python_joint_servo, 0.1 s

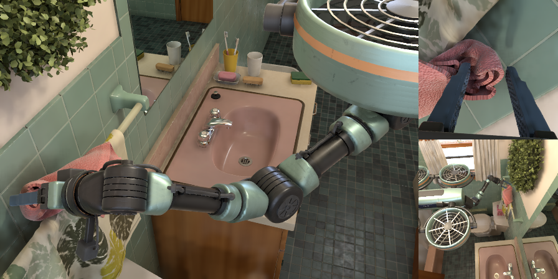R joints -50 64 6 62 -50 -81 85, 639 373 1269, 86 -11 -50, 44 65 62, 46. Torso joints 722. Camera 218 701 1781, 22 -72 -65, -96 -29 -1
arm.servo_j([-0.881, 1.123, 0.112, 1.074, -0.871, -1.414, 1.488])
arm.gripper.move(0.046)
torso.move(0.722)

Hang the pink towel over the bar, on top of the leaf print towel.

arm.servo_j([-0.884, 1.120, 0.115, 1.088, -0.867, -1.421, 1.486])
